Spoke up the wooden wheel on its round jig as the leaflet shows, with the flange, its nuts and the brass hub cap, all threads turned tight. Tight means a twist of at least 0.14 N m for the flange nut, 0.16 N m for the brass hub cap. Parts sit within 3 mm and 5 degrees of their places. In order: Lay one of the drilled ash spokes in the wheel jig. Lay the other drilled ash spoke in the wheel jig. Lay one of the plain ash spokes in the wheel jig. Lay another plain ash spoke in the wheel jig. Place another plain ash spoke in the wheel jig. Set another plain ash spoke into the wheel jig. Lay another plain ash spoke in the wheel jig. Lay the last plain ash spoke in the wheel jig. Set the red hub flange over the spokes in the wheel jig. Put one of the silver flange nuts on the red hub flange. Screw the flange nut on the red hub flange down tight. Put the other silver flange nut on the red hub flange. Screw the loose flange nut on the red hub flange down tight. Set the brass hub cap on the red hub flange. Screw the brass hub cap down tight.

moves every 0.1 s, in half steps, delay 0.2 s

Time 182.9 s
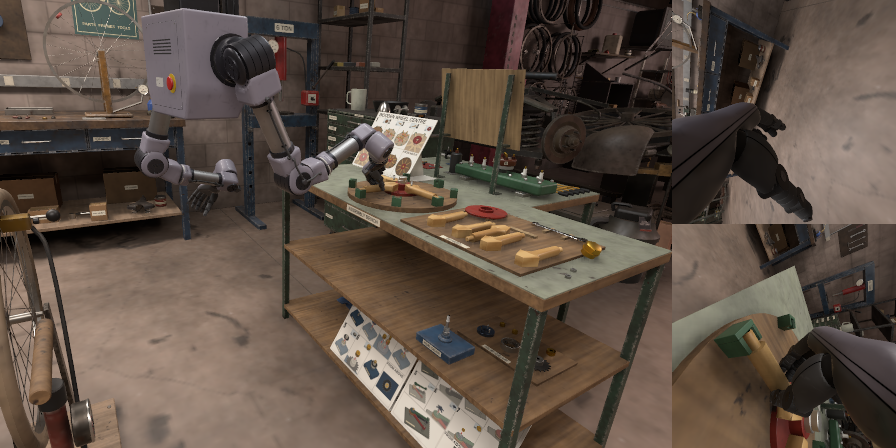C519 R541601630544584531448496585020t515527624i522561626m505562625r488543556l472540551e469577553 L362647673460585466548487413096t515512623i526395624m505394625r484394622l460398603e343582606

hold
hold
R500500500
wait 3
R500500500
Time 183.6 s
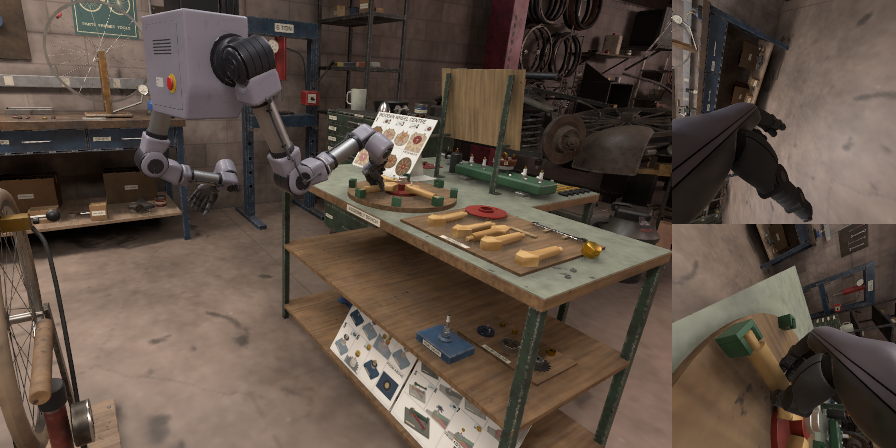C519 R541601630544584531448496585020t515527624i522561626m505562625r488543556l472540551e469578553 L362647673460585466548487413096t515512623i526395624m505394625r484394622l460398603e343582606

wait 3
Rt503525492i499485494m500489495
R500502500t501507499i500496499m500497499
Rt500499500i500501500m500501500
R500504500
Ri500501500
Rt501500500i500501500m500501500
Rt501497500i500503500m500503500
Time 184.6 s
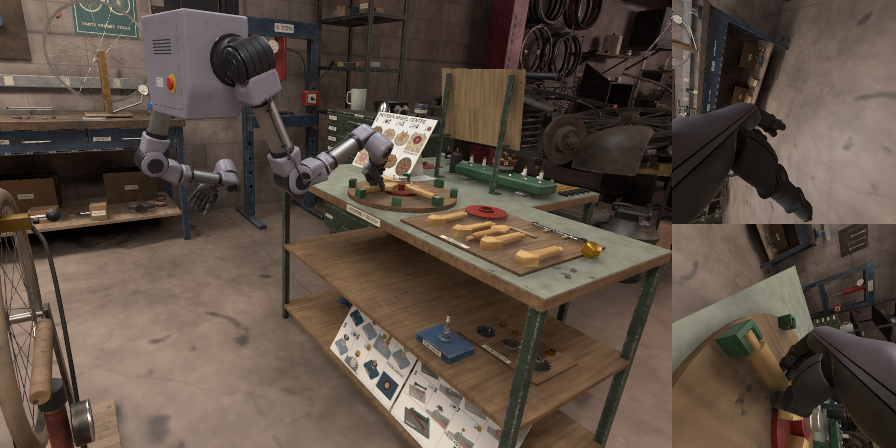C519 R541601630544584531448496585024t514525625i522563626m505564626r488543556l472540551e469578553 L362647673460585466548487413096t515512623i526395624m505394625r484394622l460398603e343582606

Rt501494499i501509499m500507499r500499503l500499503
Ri501508499m500507499r500498506l500499504
Rt500499500m500505500r500497507l500499504
R500494500i500501500r500498506l500499505
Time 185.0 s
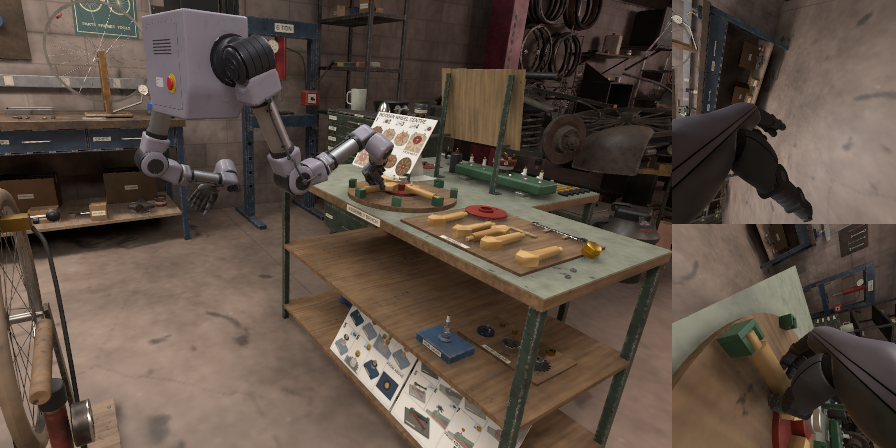C519 R541602630544584531448496585032t515521624i522569626m505568625r488542558l472539552e469578553 L362647673460585466548487413096t515512623i526395624m505394625r484394622l460398603e343582606

R500476500r500499504
R502456498t500502500l500499504
R514436482m500499500
R530430464r500500501
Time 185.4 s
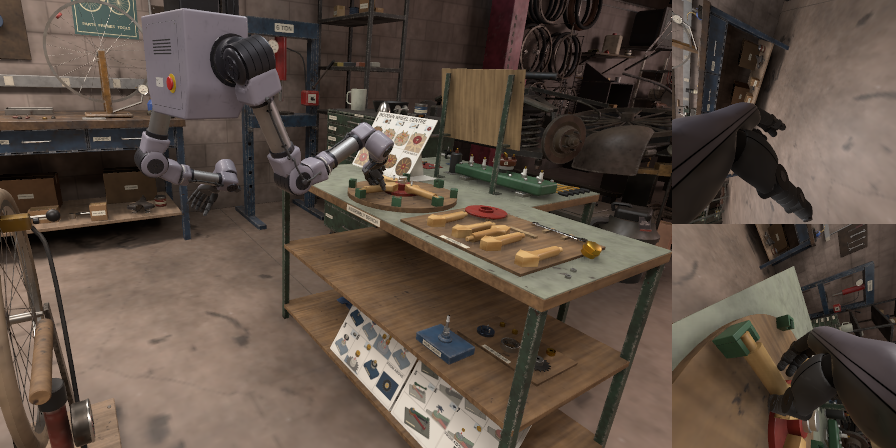C519 R540599630544584531448496585036t515521625i523572625m505572625r489540565l473538558e469577553 L362647673460585466548487413096t515512623i526395624m505394625r484394622l460398603e343582606

R549442438
R562466422500500498500
R566486412
R568496412
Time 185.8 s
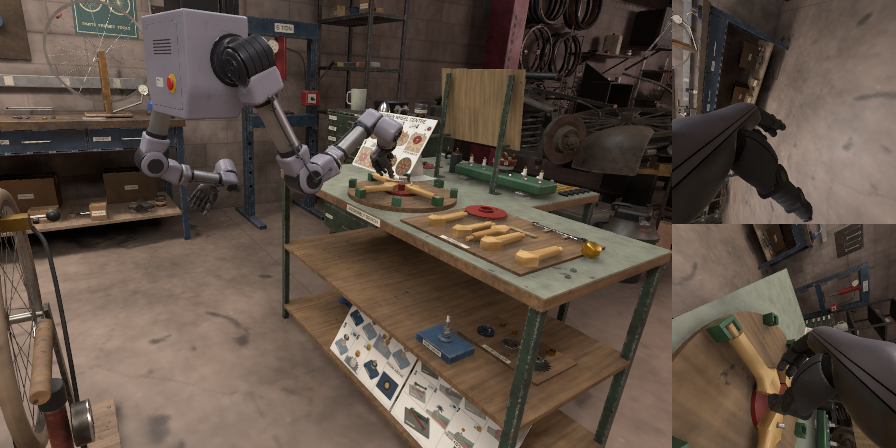C519 R548586621545584531448496586034t515522624i523571625m505571625r489540566l473538560e477576548 L362647673460585466548487413096t515512623i526395624m505394625r484394622l460398603e343582606

R568500412500500498500
R568500412
R568502410500498498500
R570502409500498498500
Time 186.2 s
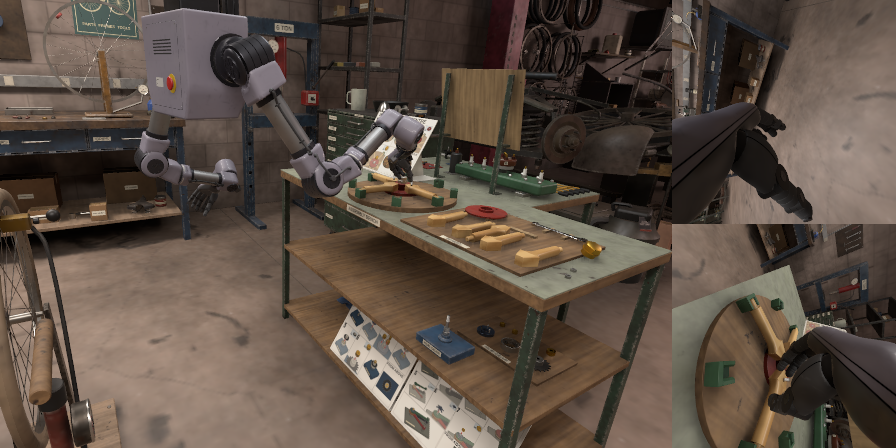C519 R562585603546583531448497586034t515522624i523571625m505571625r489540566l473538560e491573528 L362647673460585466548487413096t515512623i526395624m505394625r484394622l460398603e343582606

R568502412500500498500
R569506414500500498500
R569514414500500496500
R565524418
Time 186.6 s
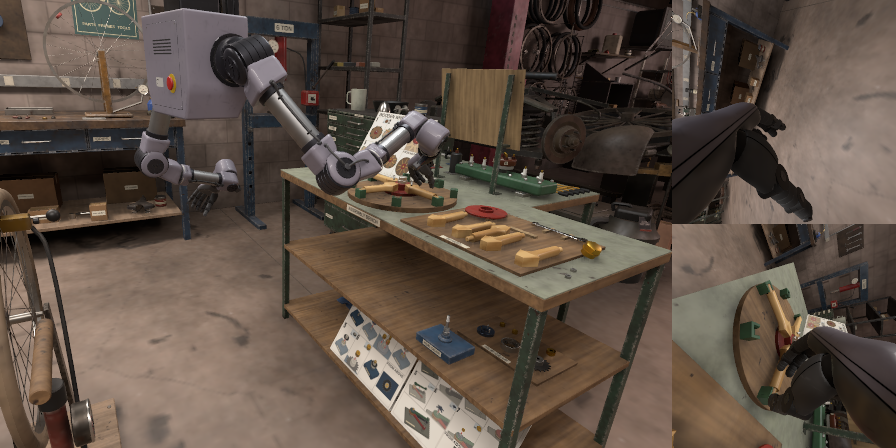C519 R576586584547583531448498585034t515522624i523571625m505571625r489540566l473538560e501564510 L362647673460585466548487413096t515512623i526395624m505394625r484394622l460398603e343582606

R556542425
R544554441498500498500
R526552465
R512542484
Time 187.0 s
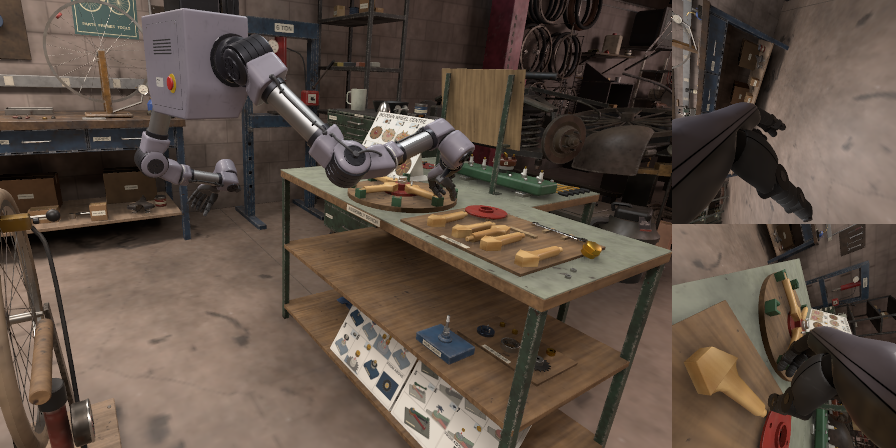C519 R588592568548582531448499585034t515522624i523571625m505571625r489540566l473538560e507556502 L362647673460585466548487413096t515512623i526395624m505394625r484394622l460398603e343582606

R504526496
hold
R500502500
hold
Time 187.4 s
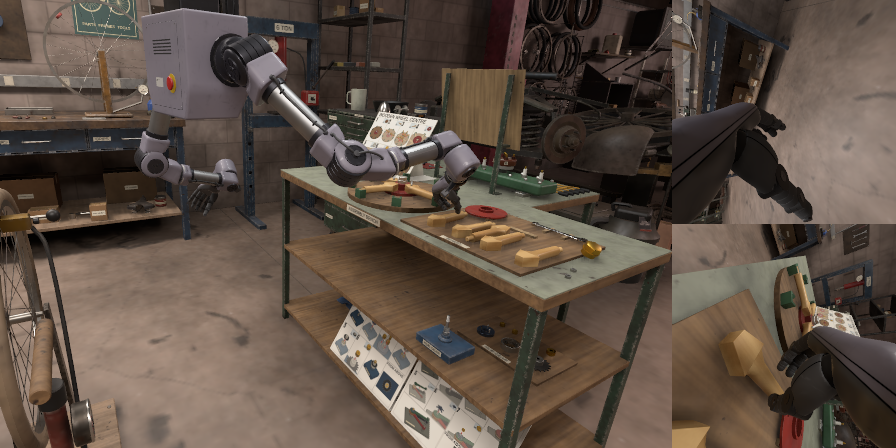C519 R591599564548582530447500585034t515522624i523571625m505571625r489540566l473538560e507556503 L362647673460585466548487413096t515512623i526395624m505394625r484394622l460398603e343582606

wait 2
R496506500500496500500
R492512503500492500500
R490520503500490500500
R492526503500490498500
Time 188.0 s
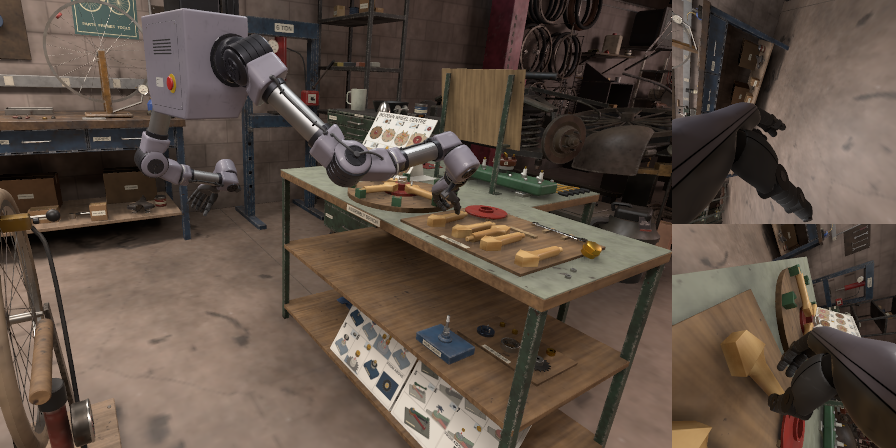C519 R591600564548582531446500584034t515522624i523571625m505571625r489540566l473538560e507556503 L362647673460585466548487413096t515512623i526395624m505394625r484394622l460398603e343582606

R494528503
R498526502500498500500
hold
R500504500
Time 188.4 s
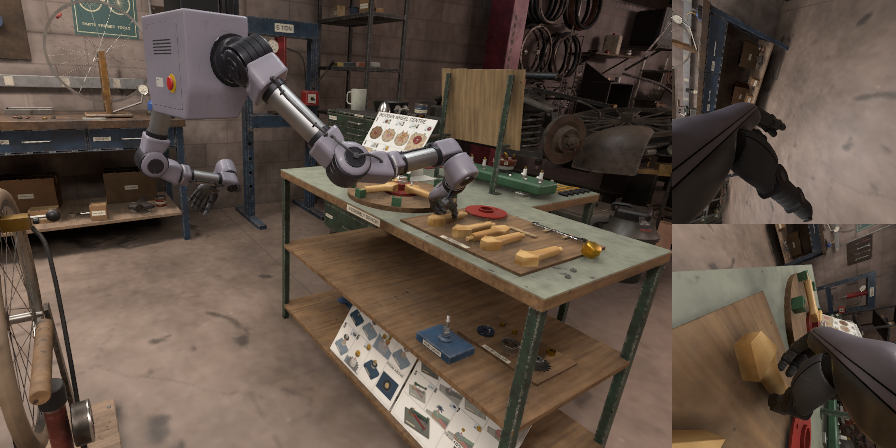C519 R589605565547582533442500581034t515522624i523571625m505571625r489540566l473538560e507557506 L362647673460585466548487413096t515512623i526395624m505394625r484394622l460398603e343582606

hold
Rt500503500i500497500m500497500
Rt500505500i500495500m500495500
Rm500495500
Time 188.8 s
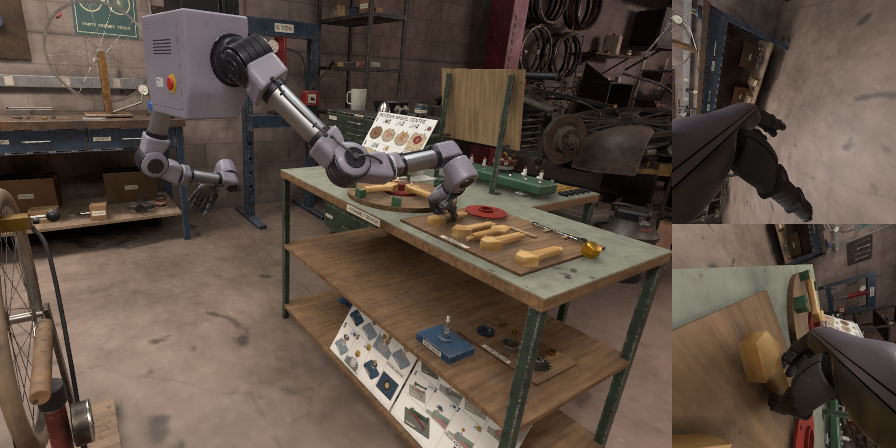C519 R589607565547582533442500581034t515522624i523571625m505571625r489540566l473538560e507558506 L362647673460585466548487413096t515512623i526395624m505394625r484394622l460398603e343582606

Rt500504500i500495500m500495500
Rt500499500i500495500m500495500
Ri500495500m500495500
Rt500507498i500498499m500498499
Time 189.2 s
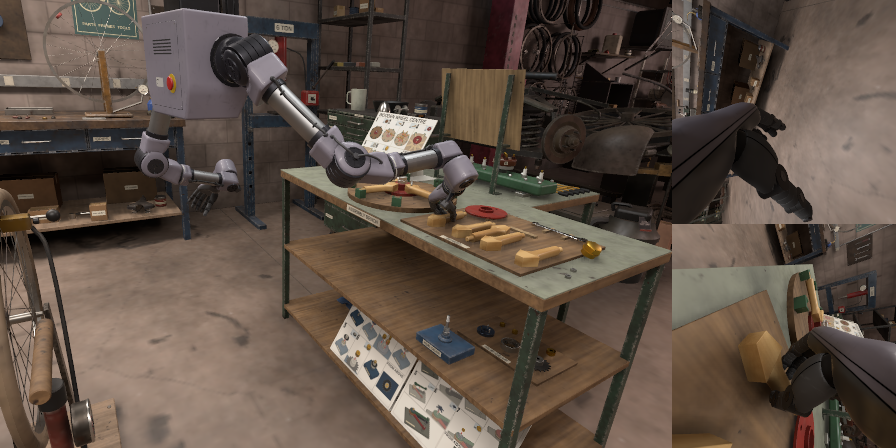C519 R589607565547582533442500581024t515527624i522566625m505565625r489540566l473538560e507558506 L362647673460585466548487413096t515512623i526395624m505394625r484394622l460398603e343582606

Rt502522494i500494498m500494497r500501498l500500498
Rt503534488i499488496m500489494r500500497
Rt504533487i499485495m500485493l500500497
R500500500i499482494m500483493r500500497
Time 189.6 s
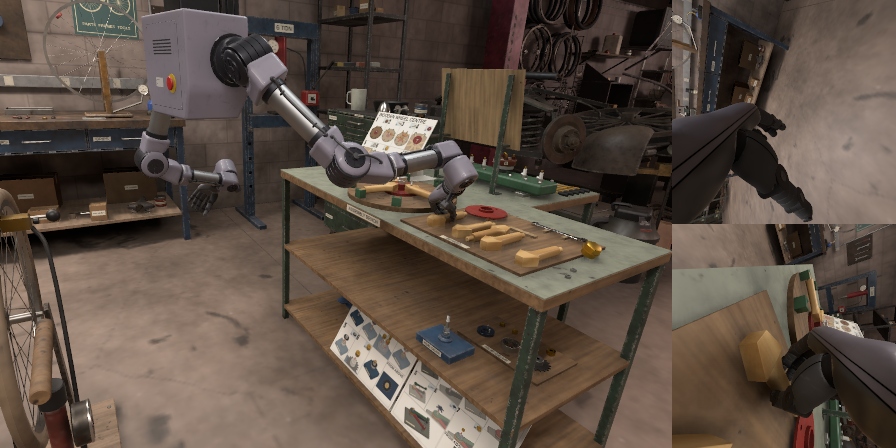C519 R589607565547582533442500581021t515529624i522565625m505564625r489540565l473538559e507558506 L362647673460585466548487413096t515512623i526395624m505394625r484394622l460398603e343582606

Rt504531487m500483492r500500497l500500498
Rl500500498
Rr500500497l500500498
hold
R500492500r500501497l500501498
R500474500
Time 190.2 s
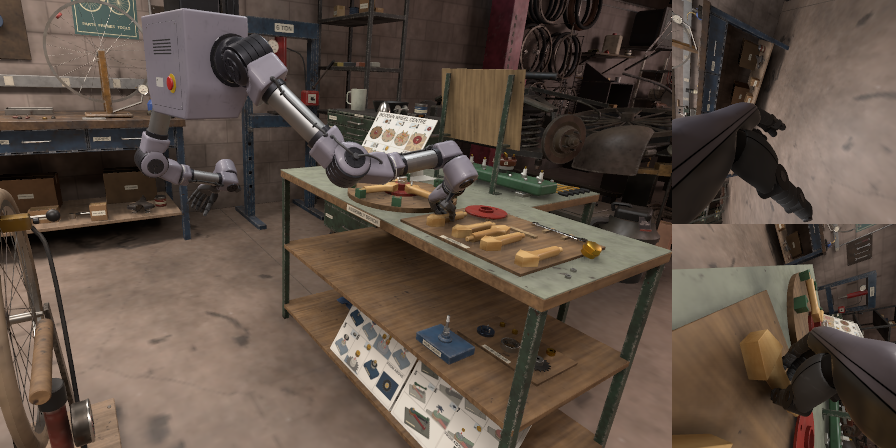C519 R589607565547582533442500581020t515530624i522564625m505564625r489540560l473538555e507558506 L362647673460585466548487413096t515512623i526395624m505394625r484394622l460398603e343582606

R502450500
R502428500r500501498l500501498
R502414500
R500412500
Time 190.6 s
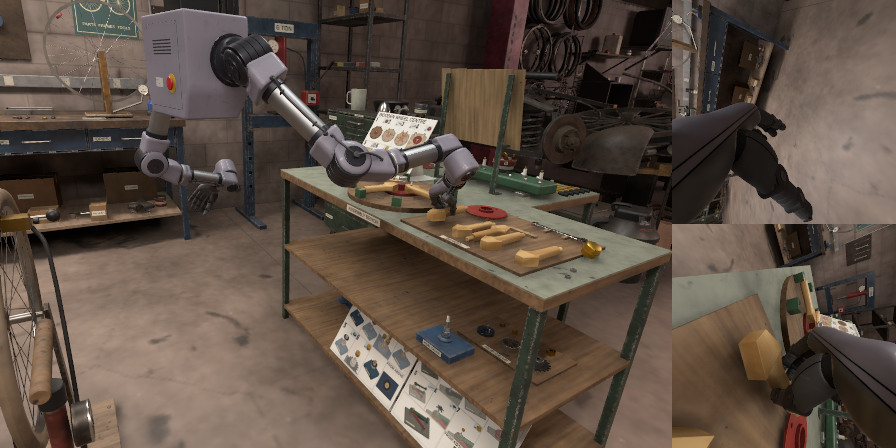C519 R589600565547582533442500581020t515530624i522564625m505564625r488541557l473539553e507557504 L362647673460585466548487413096t515512623i526395624m505394625r484394622l460398603e343582606

R500422500
R500442500
R500466500
hold
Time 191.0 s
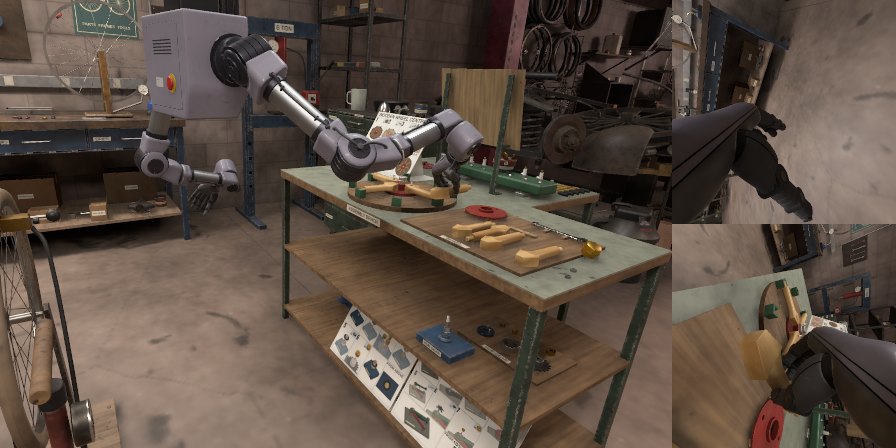C519 R589583565547582533442501581020t515530624i522564625m505564625r488542556l472539552e510552499 L362647673460585466548487413096t515512623i526395624m505394625r484394622l460398603e343582606

R500498500
hold
hold
B500500505
B500499519
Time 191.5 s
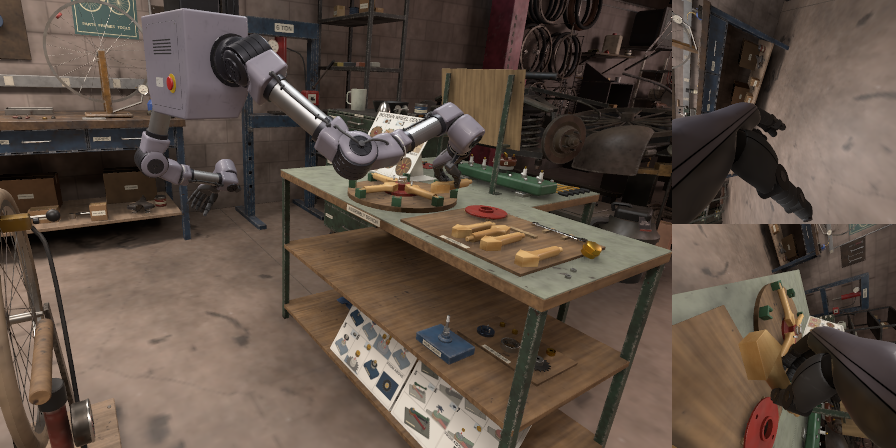C519 R589580565547582533442500581020t515530624i522564625m505564625r488542556l472539552e511550498 L362647673460585466548487413096t515512623i526395624m505394625r484394622l460398603e343582606

B500499538
B501498551
B501498553
B501498544
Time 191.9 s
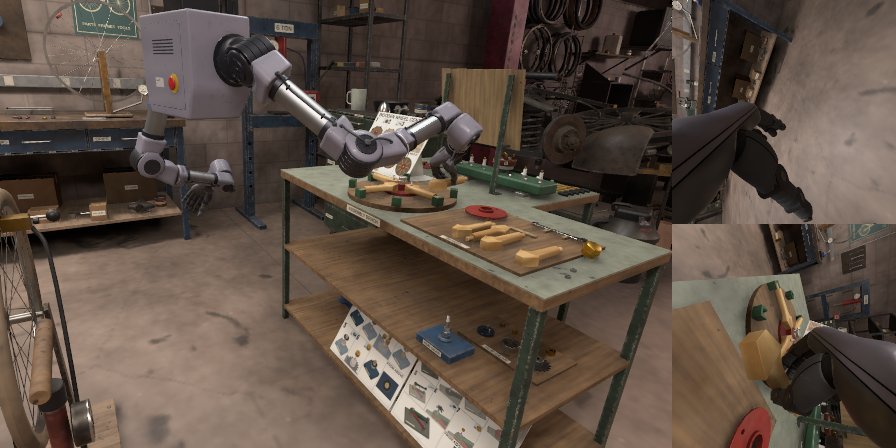C519 R588580578544582537436500577020t515530624i522564625m505564625r488542556l472539552e514550504 L355647670463585463554487417096t515512623i526395624m505394625r484394622l460398603e341582603

B500499526
hold
hold
hold
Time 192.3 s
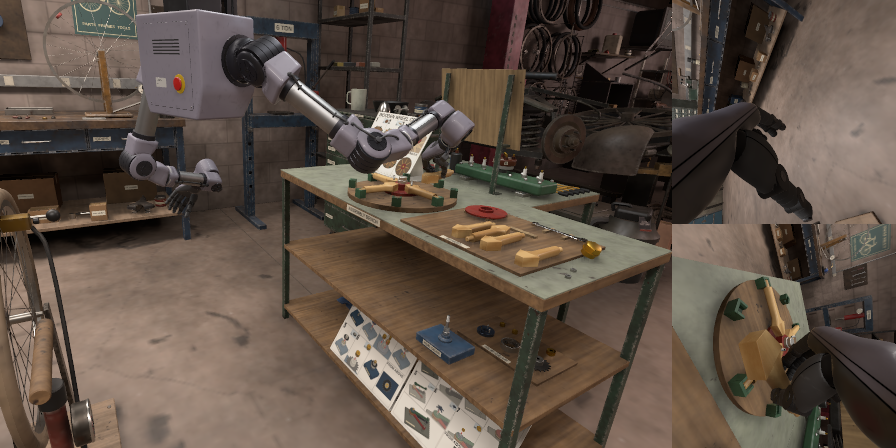C519 R586580598540582541428500570020t515530624i522564625m505564625r488542556l472539552e520550518 L343647664467585460562487423096t515512623i526395624m505394625r484394622l460398603e337582595

hold
hold
hold
R500500502
